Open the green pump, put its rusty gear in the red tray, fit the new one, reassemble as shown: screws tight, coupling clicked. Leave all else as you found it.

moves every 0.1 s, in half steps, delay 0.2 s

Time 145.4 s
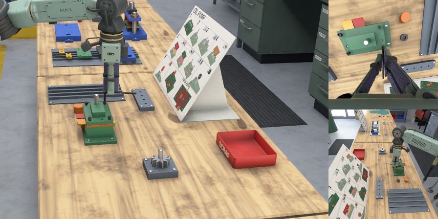C524 R467643603498600503484497599004e382601622

R489500512501392502500e489498502
R487500509501392502500e489506505
R487498506501406502500e490508507
R497490499501488502500
R508484494500570500500
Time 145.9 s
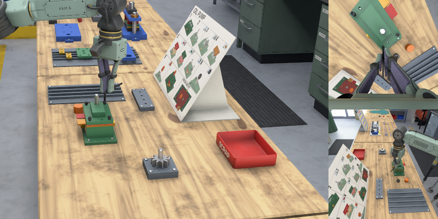C524 R464643606496600500407496537004e380601623

R513490491500608500500e522514500
R514498488500614500500e518508498
R511500488500602500500e516514502
R507500488500580500500e512520504
R503502493500552500500
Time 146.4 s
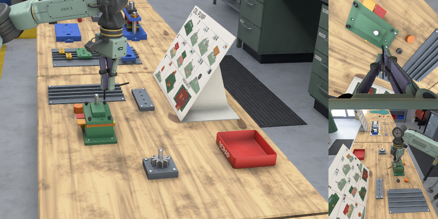C524 R466641605497600502438496578004e384605624

R501504497500526500500
R501510497
R501516497500502500500
R500512500
hold
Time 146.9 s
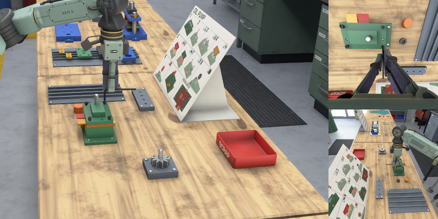C524 R467643603498600503476496597004e386609625

hold
R497500507500456500500e492488498
R494498513499414498500
R490498514499398498500e481474496
R489498512500398500500e478470493
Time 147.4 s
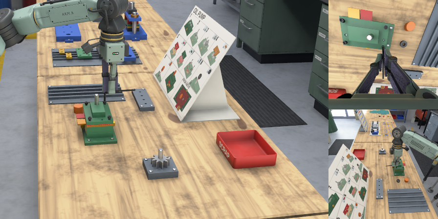C524 R466643604498600502447497585004e384607625

R487498509501402502500e480470492
R486498507498400501500e477470491
R485498503500400500500e481492501
R486498500501400502500e483498504
R486500497501400502500e486506507
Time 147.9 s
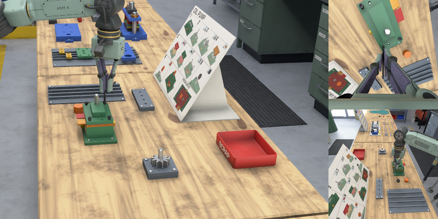C524 R463643606497600499401497515004e379601623

R488500496500416500500e484506506
R497492499497488499500e501512504
R509482503498568501500e522518504
R515474504500582500500e529514500
R516472506499568498500e522498493
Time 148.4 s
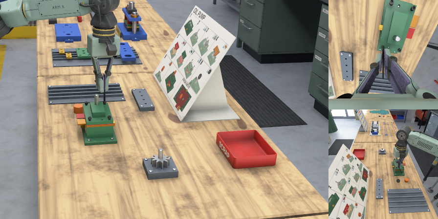C524 R461641606497600497403497476004e378603625

R523478513499578498500e526502492
R538486521498602497500e543518496
R548500526498614497500e548530497
R550508529499616496500e549530494
R549512527501616494500e543528493
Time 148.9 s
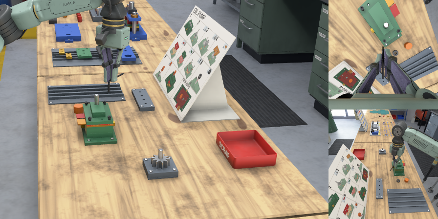C524 R468636610498600497413499548004e385605624

R545514525499614496500e537518490
R542516523499614496500e530502487
R539520522501616494500e522506490
R536520522501614494500e523514492
R533522524501614494500e523516494
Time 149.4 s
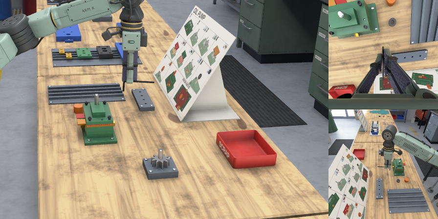C524 R482640618499600498514502599004e398611621

R528522524501616494500e518512495
R524524525501616494500e512512497
R518524524502614496500e513518498
R514524524502614496500e510518501
R507522524502614496500e501516504
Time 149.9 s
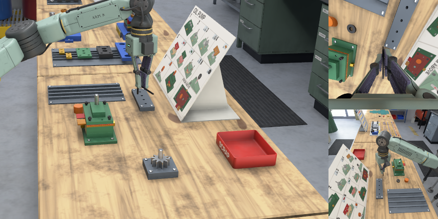C524 R489647625501600498594500534004e403616620

R502520521502614496500e492504506
R495516518504616495500e482496509
R491512516502608496500e485504510
R494510509501566497500e488506508
R499506503500522500500
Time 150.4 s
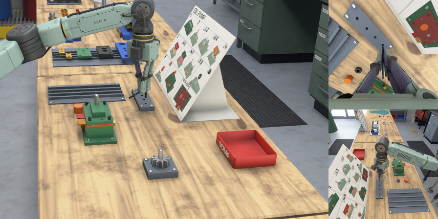C524 R489651630503600499581497441004e402617621

R500502500
hold
hold
hold
hold
R500504500501500502500
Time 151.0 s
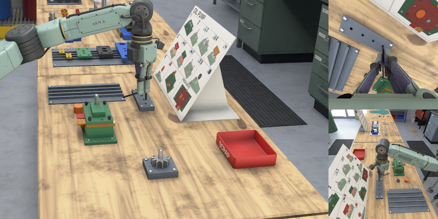C524 R489653630503600498568497427004e401618622

R500508500499500503500
R500510500499500503500
R500510500
R500510500
R500510500
R500510500
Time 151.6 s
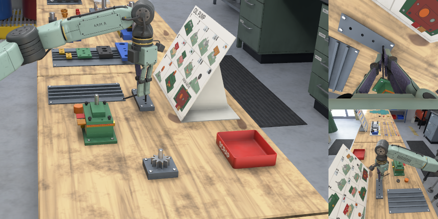C524 R489655630501600498568498427004e402619621

R500510500
R500512500
R500510500
R500506500
hold
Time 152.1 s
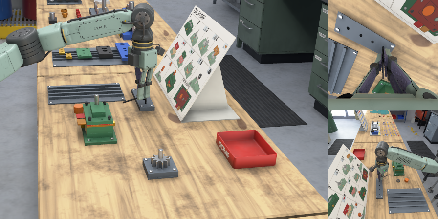C524 R489658630501600498568498427004e401621622

hold
hold
R500500500500500500510
hold
hold
hold
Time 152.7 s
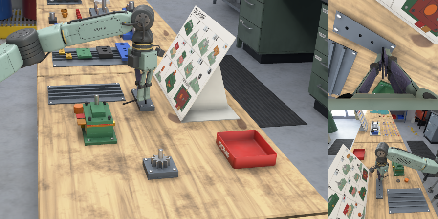C524 R489659630501600498568498427007e401621622

hold
hold
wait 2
R499478498500494500536
R493458490500484500500
R476446463500466500500e479468502
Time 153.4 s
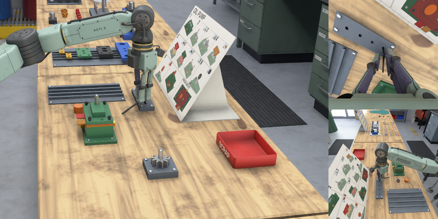C524 R489658630501600498568498427016e401621622

R453444437501448502500e461464509
R441446419501442502500e453464512
R436454411499440503500e453466509
R432462406499440503500e454466507
R431466404498440501500e453462502
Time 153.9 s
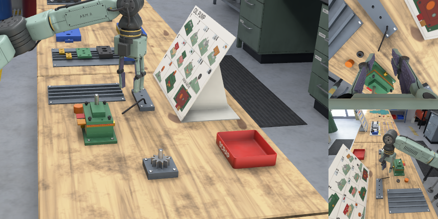C524 R479644616501600500592499460049e394613623

R432474406498440501500e458462499
R435488409497440502500e463466496
R453526433498454504500e472486502
R475562462497472502500e485512510
R491566487497488502500e492522513
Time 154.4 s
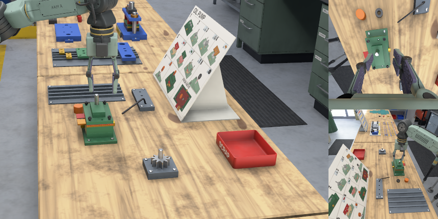C524 R461638590501600501599499515052e382603624

R498550497
R499526498
R500512500500500500460
R500502500500500500460
R500500500500500500460
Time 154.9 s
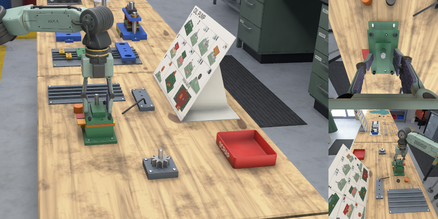C524 R459651587500600500597500523052e379607626

R500500500500500500460
R500500500500500500460
R500500500500500500464
hold
hold
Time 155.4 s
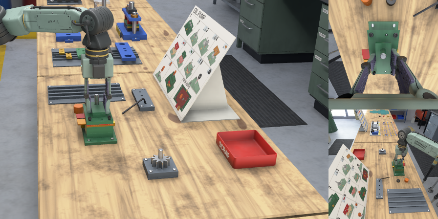C524 R459651587500600500597500523036e379607626

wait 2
R500490500
R500482500
R500472500
R500468500
R500458500
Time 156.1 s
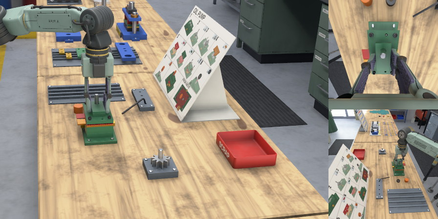C524 R459650587500600500597500523036e379606626

R499452498e499478491
R499450498e498474489
R500450500e499476488
R500448500e502480489
R507450500e508482487
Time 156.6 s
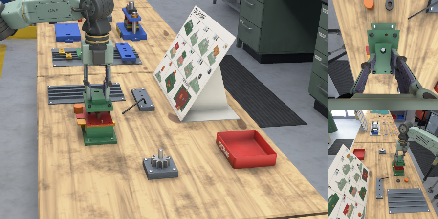C524 R459640587500600500597500523036e380602624

R540464502e534484480
R578480506e563492472
R603512506e583508469
R608546507e585526472
R587580507e562542488
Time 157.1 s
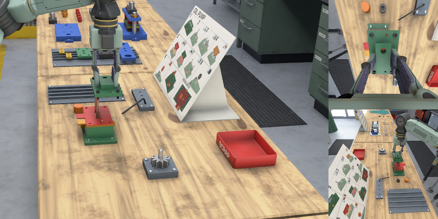C524 R468630588499600500597501523036e388598619

R554600505e534548504
R524602503e511548517
R506590501e499542520
R499564498e496530515
R499538498e496516508
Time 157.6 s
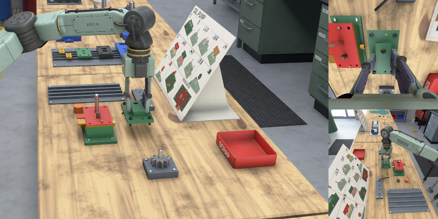C524 R487656590500600500597500523036e403611618

R498516501e498508504
R497504499e497502502
hold
hold
R500494500
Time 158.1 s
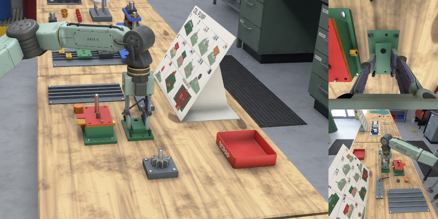C524 R487664590500600500597500523036e403614619

hold
hold
hold
R500500500500500500516
hold
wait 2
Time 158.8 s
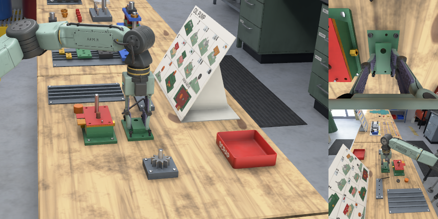C524 R487664590500600500597500523037e403614619

hold
hold
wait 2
R499478498
R497454499500500500540
R497428499500500500540e498466487
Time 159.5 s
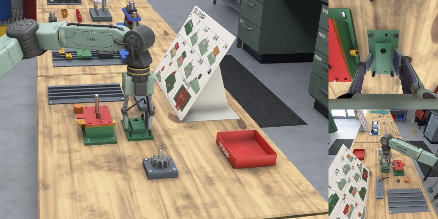C524 R487664590500600500597500523052e403614619

R494416499500500500540e496458483
R479420494500500500540e486460490
R464438493500500500540e474470501
R451454492500500500534e464476507
R443464487e459480510
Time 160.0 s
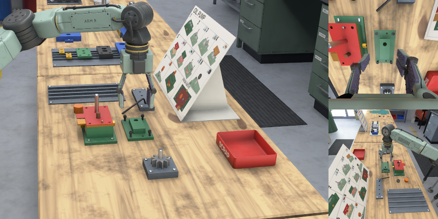C524 R485646589500600500597500523074e401605616

R440470485e456482513
R438476486e454484514
R436484487e452490515
R436496487e452496515
R445520489
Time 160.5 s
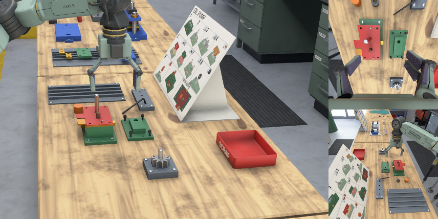C524 R468635585501600500597499523108e386599620

R457544490
R479574494e483530521
R493594497e494538521
R500584500e497534517
R500556500
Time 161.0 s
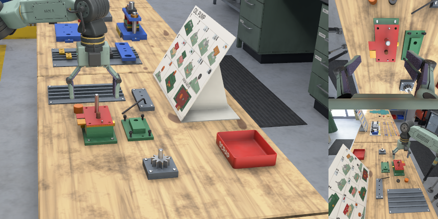C524 R457644583501600500597499523108e379603624

R500528500
R500510500
R500502500
R500500500500500500460
R500500500500500500460
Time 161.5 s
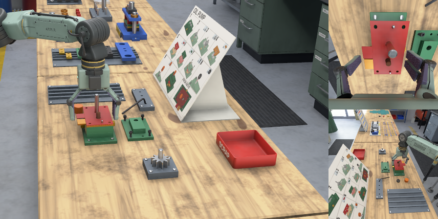C524 R457657583500600500597500523108e379609627

R500500500500500500460
R500500500500500500460
R500500500500500500460
R500500500500500500490
R500500500500500500490
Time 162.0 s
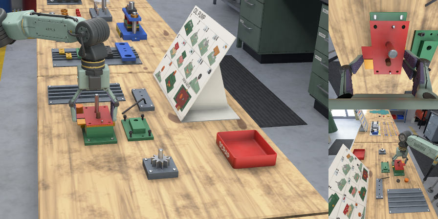C524 R457657583500600500597500523097e379609627

R500500500500500500490
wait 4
R500488500
R500472500
R500458500
R500452500
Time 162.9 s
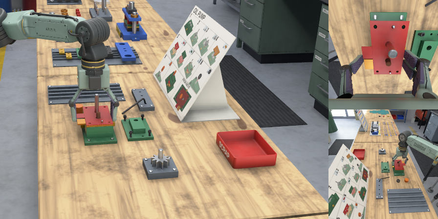C524 R457657583500600500597500523097e379609627

R500444500e499472488
R499436498e500468486
R500436493e505468482
R504440481e513468479
R513468441e537474476
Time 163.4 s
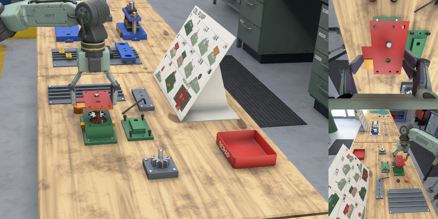C524 R457643583500600500597500523097e379603624

R523502401e571504477
R525536382
R525558382
R521574395e582538475
R518588408e579554478
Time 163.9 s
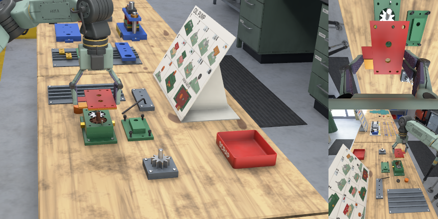C524 R462641561500600501597500523097e397601616

R516594437e556548487
R508584466e530534494
R502564484e514528503
R499540496e503518505
R499518503
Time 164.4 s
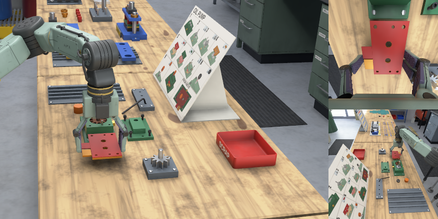C524 R467665543500600500597500523097e411612613

R499506503
hold
hold
R500504500500500500511
hold
hold
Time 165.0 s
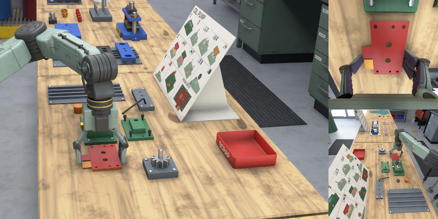C524 R467668543500600500597500523097e411613614

hold
hold
hold
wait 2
R500476500500500500460
R499452506500500500460
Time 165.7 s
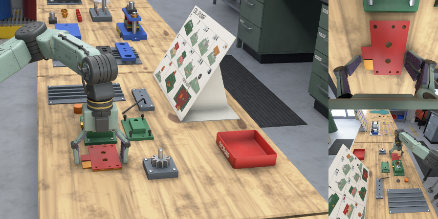C524 R467669543500600500597500523108e411614614

R497430524500500500460e478470503
R493416548500500500460e463468513
R488414573501500502460e449472522
R487424588501500502460e444482528
R487434600500500500460e442490529
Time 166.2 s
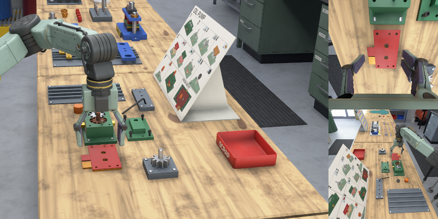C524 R465652550501600500597499523084e403607616

R485444604500500500460e442498529
R484466606501500502465e444506528
R487496600e451516528
R492544563e467532527
R497582521e486542522
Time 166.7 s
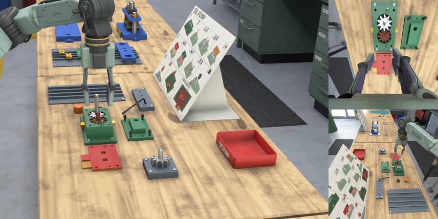C524 R461638574501600499597500523043e390606622

R500578500e496538515
R501556497e498524508
R500528500e498510504
R500512500500500500474e499506503
hold
